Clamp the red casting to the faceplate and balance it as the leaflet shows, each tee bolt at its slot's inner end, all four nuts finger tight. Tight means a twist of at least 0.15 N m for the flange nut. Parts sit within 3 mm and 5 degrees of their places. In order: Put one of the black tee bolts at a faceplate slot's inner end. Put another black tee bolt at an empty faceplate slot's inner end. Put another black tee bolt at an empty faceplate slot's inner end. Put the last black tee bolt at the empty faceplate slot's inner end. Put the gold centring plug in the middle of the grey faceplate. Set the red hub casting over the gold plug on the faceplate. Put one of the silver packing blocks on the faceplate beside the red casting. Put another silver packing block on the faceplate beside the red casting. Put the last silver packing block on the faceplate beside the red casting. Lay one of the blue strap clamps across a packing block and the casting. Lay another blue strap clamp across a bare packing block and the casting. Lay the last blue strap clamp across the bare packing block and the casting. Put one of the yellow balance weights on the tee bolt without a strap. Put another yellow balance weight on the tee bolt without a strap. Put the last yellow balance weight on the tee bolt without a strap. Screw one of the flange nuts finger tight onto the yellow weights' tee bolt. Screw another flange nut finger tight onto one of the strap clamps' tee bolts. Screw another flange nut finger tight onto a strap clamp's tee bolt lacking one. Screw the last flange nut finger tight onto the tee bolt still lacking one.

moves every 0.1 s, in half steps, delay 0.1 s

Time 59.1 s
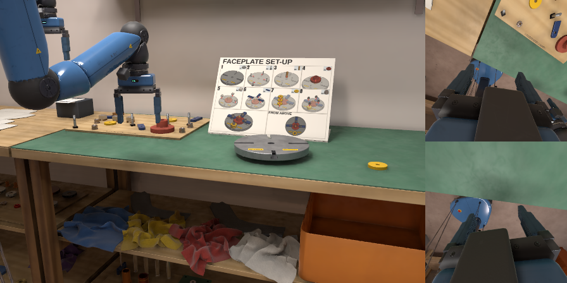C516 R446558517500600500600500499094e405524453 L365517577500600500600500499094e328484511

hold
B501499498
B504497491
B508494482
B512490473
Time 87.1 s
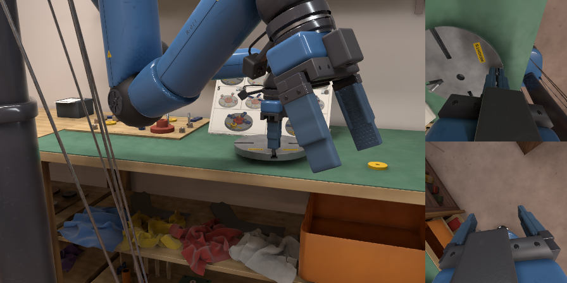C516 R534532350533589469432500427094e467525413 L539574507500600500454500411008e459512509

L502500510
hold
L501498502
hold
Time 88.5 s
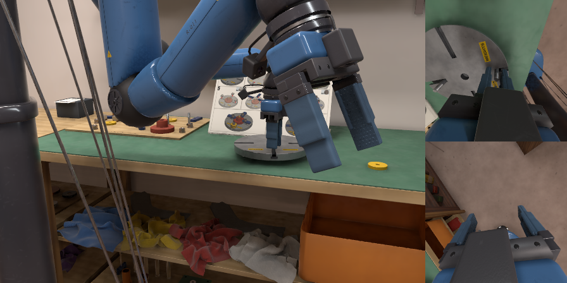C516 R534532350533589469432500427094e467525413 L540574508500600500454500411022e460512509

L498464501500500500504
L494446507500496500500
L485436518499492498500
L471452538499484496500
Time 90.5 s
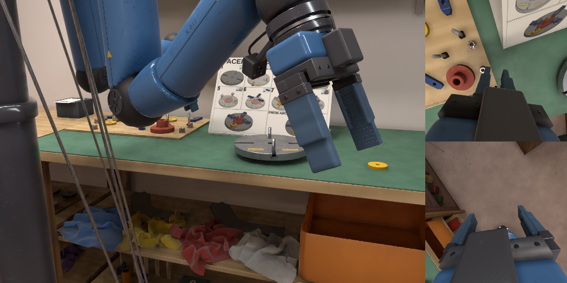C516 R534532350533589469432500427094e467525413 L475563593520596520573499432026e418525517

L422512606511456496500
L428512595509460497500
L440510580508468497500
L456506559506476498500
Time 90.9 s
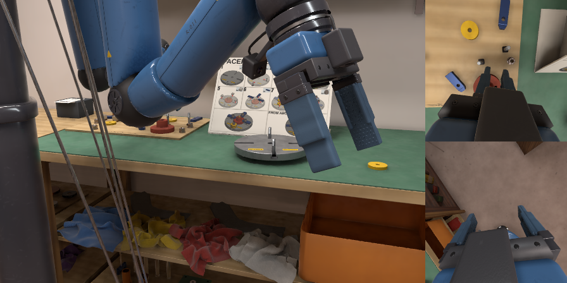C516 R534532350533589469432500427094e467525413 L459566613516594531590499456026e418524522

L468504541506482500500
L485502523504490500500
L496500508
hold
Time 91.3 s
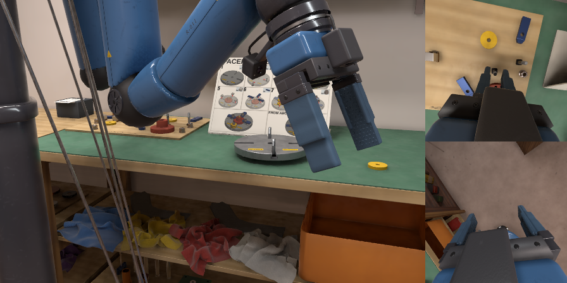C516 R534532350533589469432500427094e467525413 L455566619514593535593500464026e418524525

hold
hold
L499508498
L499520498
L500534500
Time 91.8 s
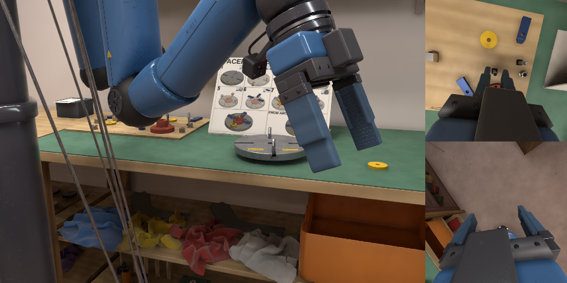C516 R534532350533589469432500427094e467525413 L455568619514593535593500464026e418524524

L499542498
L499534498
L500522500
L500512500
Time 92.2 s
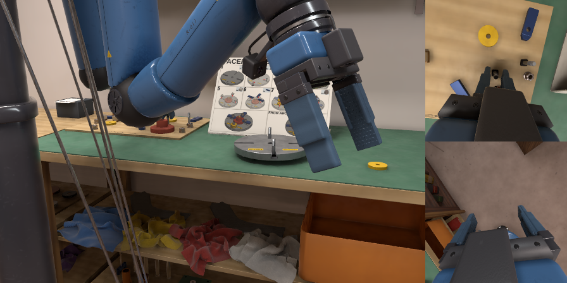C516 R534532350533589469432500427094e467525413 L455576619514593535593500463026e418524524

hold
hold
L500498500500500500474
hold
hold
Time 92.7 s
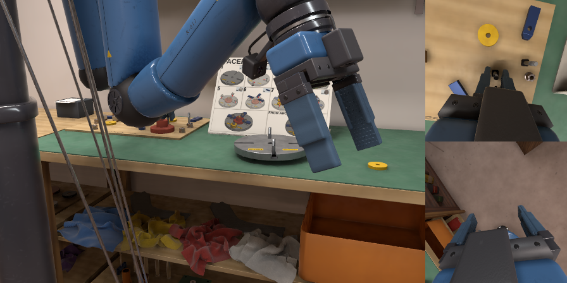C516 R534532350533589469432500427094e467525413 L455576619514593535593500463026e418524524

hold
hold
hold
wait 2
L500484500
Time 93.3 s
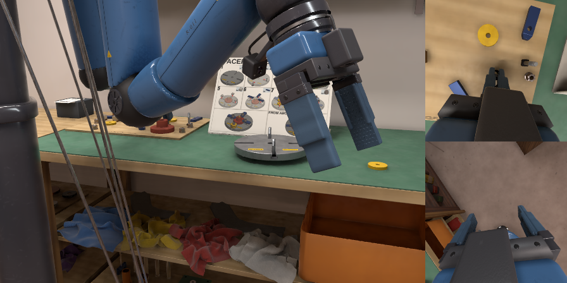C516 R534532350533589469432500427094e467525413 L455576619514593535593500463008e418524524

L503466497
L510452481500504500500
L518448461500508500500
L527462441500512500500
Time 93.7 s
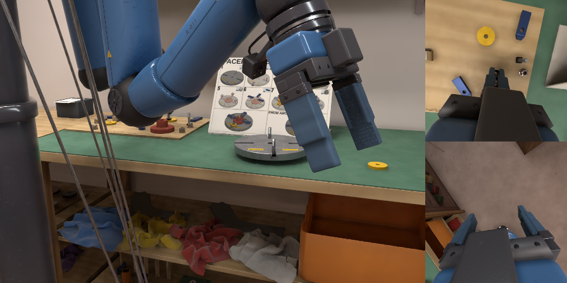C516 R534532350533589469432500427094e467525413 L457567614515593535592500461008e417524521

L538482424500516500500
L548492410500520500500
L554494399498522501500
L560494391498526501500
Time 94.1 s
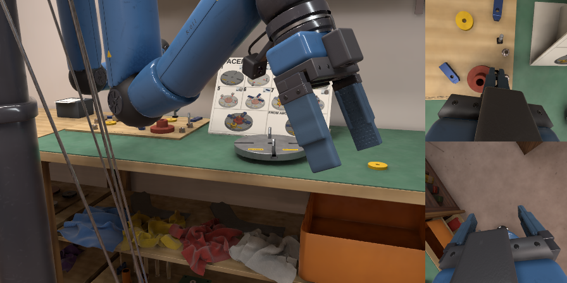C516 R534532350533589469432500427094e467525413 L467564595519593532586501448008e413525510

L565492387499528498500
L569492385499530498500
L571492386499530498500
L577494391497532499500
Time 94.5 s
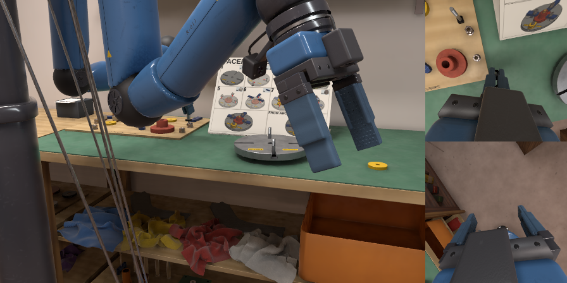C516 R534532350533589469432500427094e467525413 L482562570526593528572501431008e406525504

L582494393497534499500
L588494397497536499500
L594496403498538501500
L603498411498540501500
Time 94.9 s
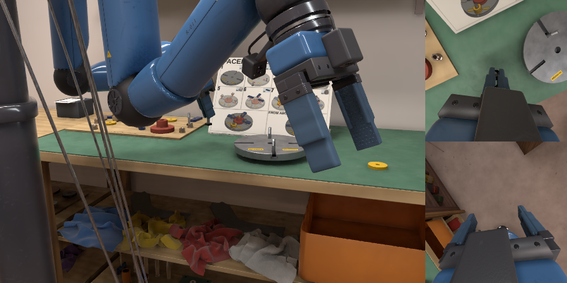C516 R534532350533589469432500427094e467525413 L501561547532593520551501414008e409525509

L611498419499540498500
L616498432499540498500
L622498442497540499500
L628500455497540499500
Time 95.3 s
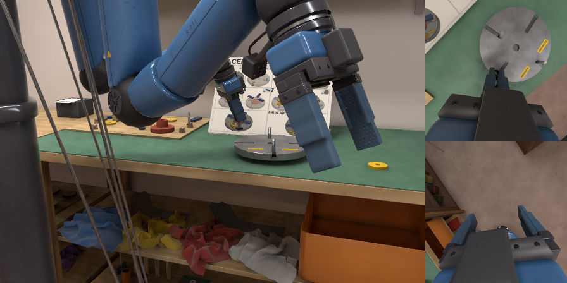C516 R534532350533589469432500427094e467525413 L526561531536593509524500403008e428524512

L630500465499538498500
L630500478500536500500
L631502486500534500500
L623502493499530498500
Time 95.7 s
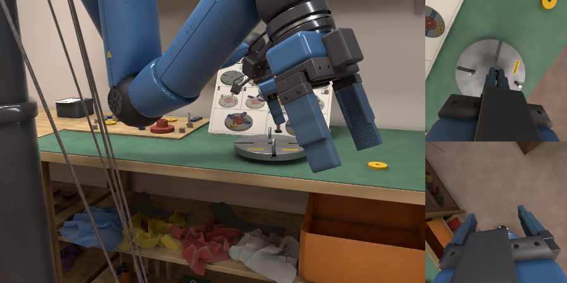C516 R534532350533589469432500427094e467525413 L554561526536593499496500400008e454515515

L608504498499526498500
L582524502499518498500
L555544503499512498500
L527544503
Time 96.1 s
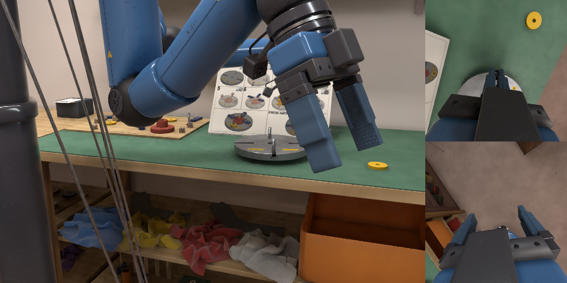C516 R535532350533589469432500427094e467525413 L573567525536593492481499402008e473502518

L508532504
L501520502
L499510503
hold
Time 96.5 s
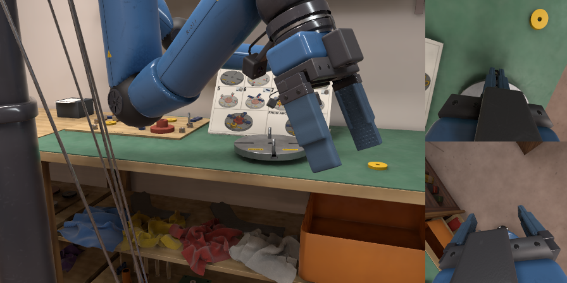C516 R534532350533589469432500427094e467525413 L574573525537593492481499402008e475499519

hold
hold
L494498500
L489498500
L490500502
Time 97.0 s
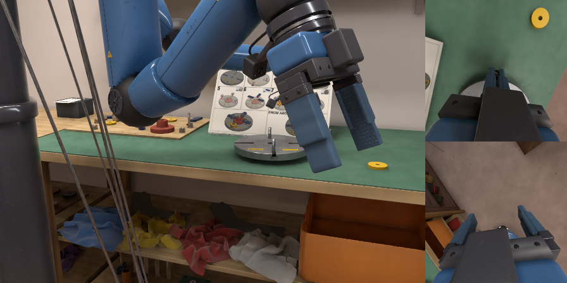C516 R534532350533589469432500427094e467525413 L573573525537593492481499402008e474501519

L492500501
L494502500
L496506501
L496506501
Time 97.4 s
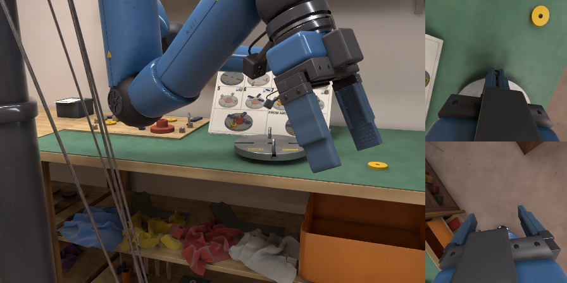C516 R534532350533589469432500427094e467525413 L572573526537592492481500402008e472502519

L496504500
L494502500
L492500501
hold
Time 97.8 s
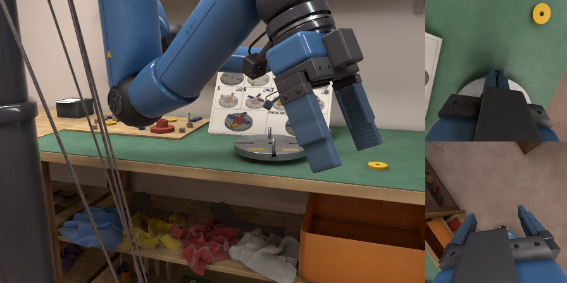C516 R534532350533589469432500427094e467525413 L570573526537593492481500402008e471503519

L500500500
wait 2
L492500501
L479500501
L467500502
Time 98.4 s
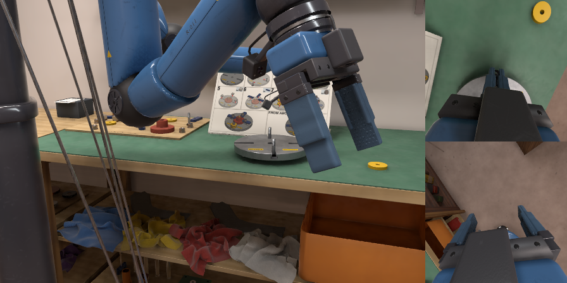C516 R534532350533589469432500427094e467525413 L569573526537593492481500402008e469505518

L458500503
L456500503
L458500503
L467500502
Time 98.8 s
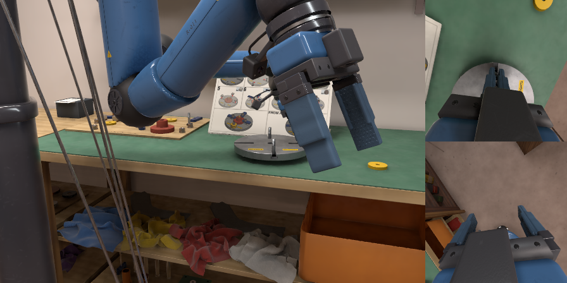C516 R534532350533589469432500427094e467525413 L560573526537593492481500402008e459512518

L477498502
L487498500
L496500500
hold
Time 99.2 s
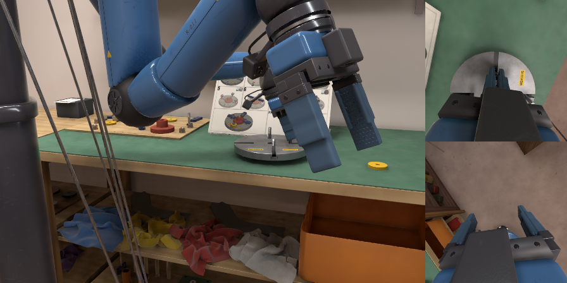C516 R534532350533589469432500427094e467525413 L556573527537593492481500402008e456514517

hold
L498500501502500499514
hold
hold
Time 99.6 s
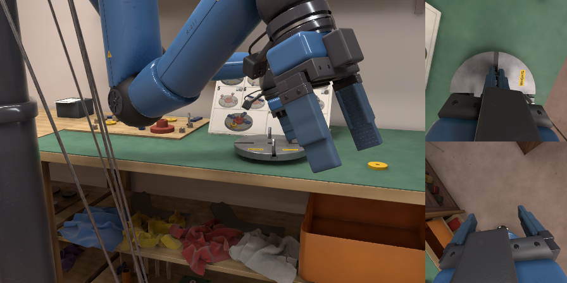C516 R534532350533589469432500427094e467525413 L556573527537593493481500402008e455514517

hold
hold
L500498500
hold
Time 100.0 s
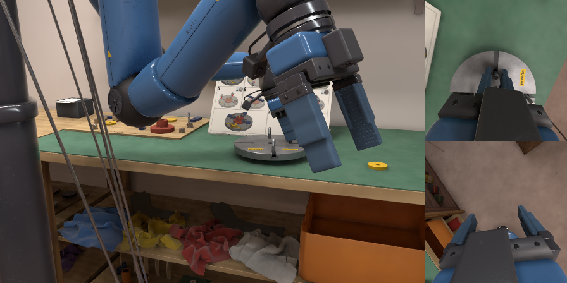C516 R534532350533589469432500427094e467525413 L556573527537593493481500402022e455514517

hold
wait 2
L500482500
L499462503500500500504
L493442509499498503500
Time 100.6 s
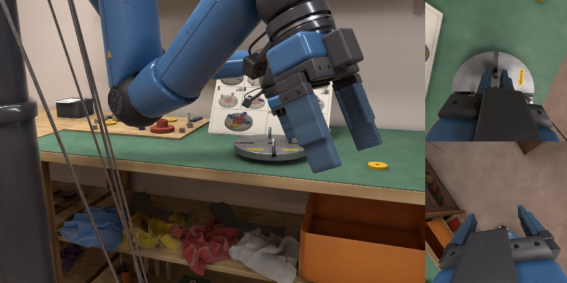C516 R534532350533589469432500427094e467525413 L556569527537593493481500402022e455514517

L482432520499494503500
L465446543501488504500
L446470562501482508500
L432482581500476511500
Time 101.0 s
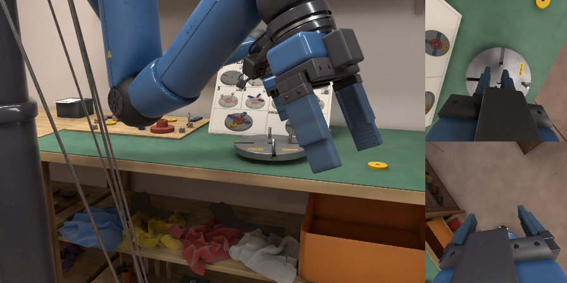C516 R534532349533589469432500427094e467525413 L548558536534594496489500401026e451516519

L423484592500472511500
L414486598500470513500
L411486601500470513500
L410486603499470513500
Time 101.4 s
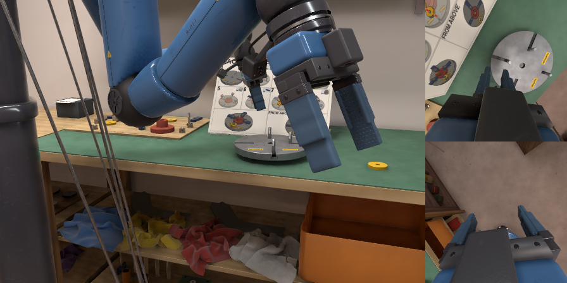C516 R534532350533589469432500427094e467525413 L530554557527596503511500401026e444518524

L410486603499468513500
L410490603499468513500
L410492603497468514500
L412492603496468512500
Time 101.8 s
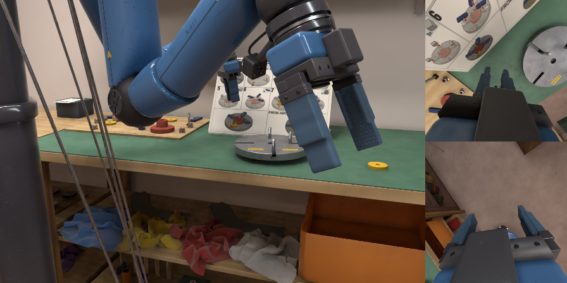C516 R534532350533589469432500427094e467525413 L511552579516598506535500406026e440518531

L410494602496470512500
L410496602494470513500
L411496601493468511500
L414496598495470510500
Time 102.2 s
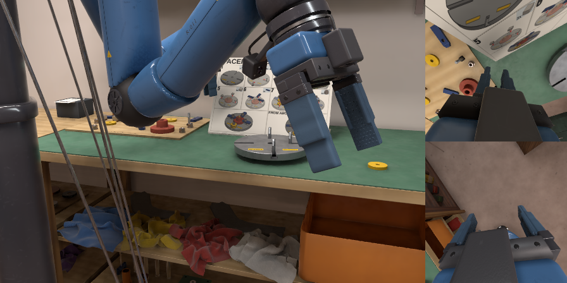C516 R534532350533589469432500427094e467525413 L491550602507600504556499417026e438516541

L419500592495472510500
L432514576495476508500
L447530558496482506500
L469552533499490503500
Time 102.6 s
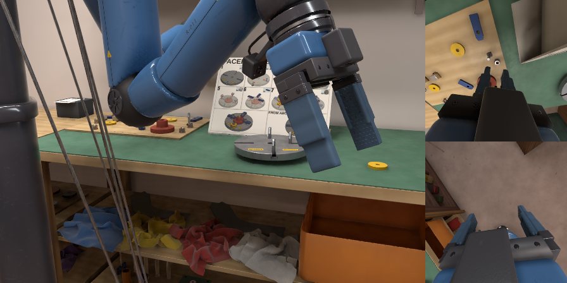C516 R534532350533589469432500427094e467525413 L476554619501600500570499429026e436512551

L489570510501496502500
L498564501
L502544499
L502522499
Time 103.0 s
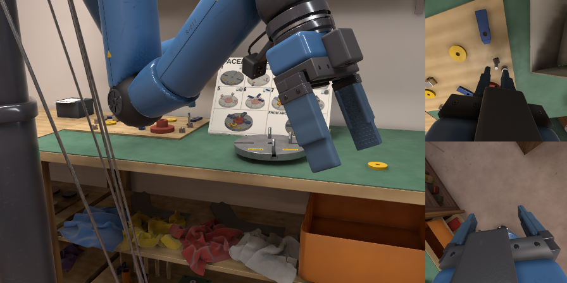C516 R534532350533589469432500427094e467525413 L475567620500600500571500430026e436512551

hold
hold
hold
L499508498
L499518498
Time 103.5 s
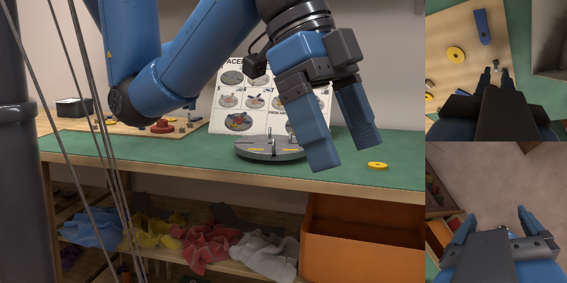C516 R534532350533589469432500427094e467525413 L475568620500600500571500430026e435512550

L500530500
L498536501
L498532501
L500522500
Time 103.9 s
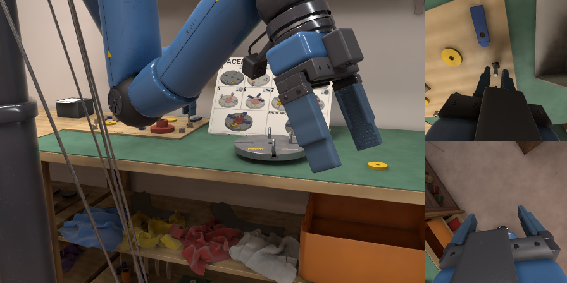C516 R534532350533589469432500427094e467525413 L475575620500600500571500430026e435512551

L500508500
L499502498
L499500498500500500474
hold
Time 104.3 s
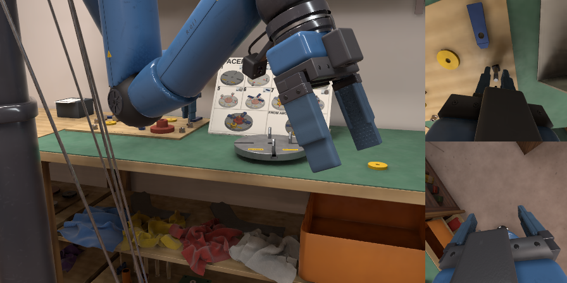C516 R534532350533589469432500427094e467525413 L475577620500600500571500430026e435512550

hold
hold
hold
hold
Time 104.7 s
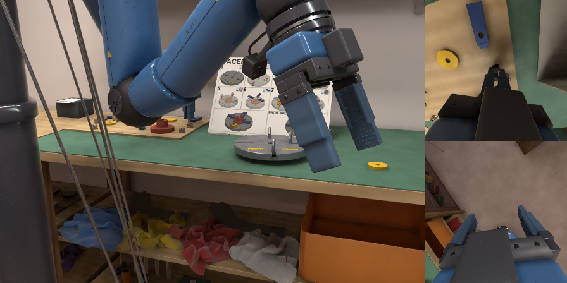C516 R534532350533589469432500427094e467525413 L475577620500600500571500430009e435512550

hold
hold
L500482500
L501462497500502500500
L501446480500508500500
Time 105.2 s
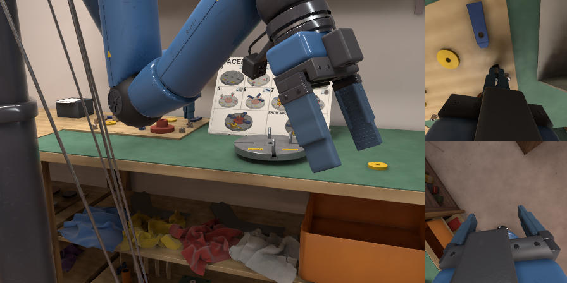C516 R534532350533589469432500427094e467525413 L475574620500600500571500430008e435512550

L503442456500518500500
L509458431500528500500
L515478409498538501500
L522488387498548501500
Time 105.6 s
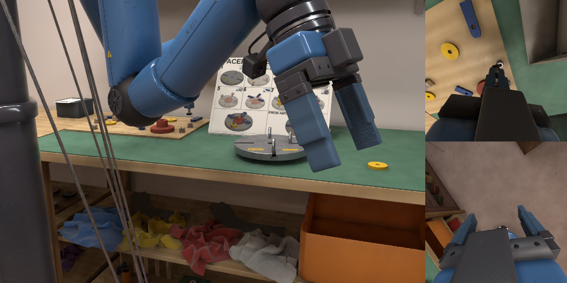C516 R534532350533589469432500427094e467525413 L476564609500600501559500419008e433518540

L528490374498554501500
L534492368498558501500
L541494370498558501500
L548498371498558501500
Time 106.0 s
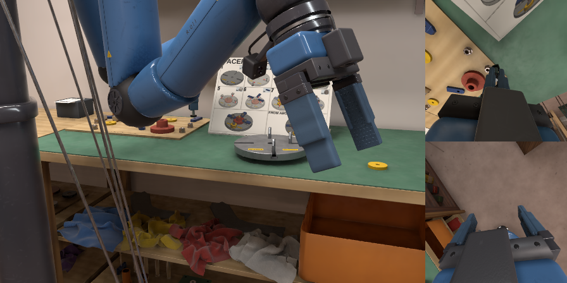C516 R534532350533589469432500427094e467525413 L483562581500600500521501402008e428523524

L555500373498558501500
L559504378499556498500
L563506381499554498500
L567508386497550499500
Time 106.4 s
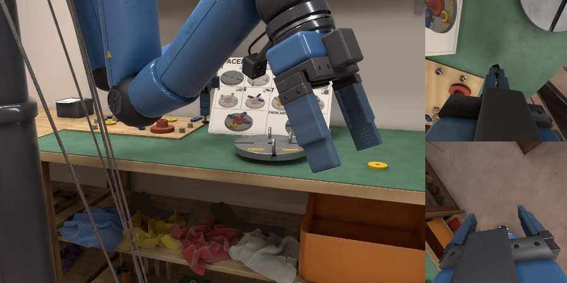C516 R534532350533589469432500427094e467525413 L495562554500600501478501402008e427524517

L566512395497546499500
L554524416497538499500
L539540439498528501500
L522542466500514500500
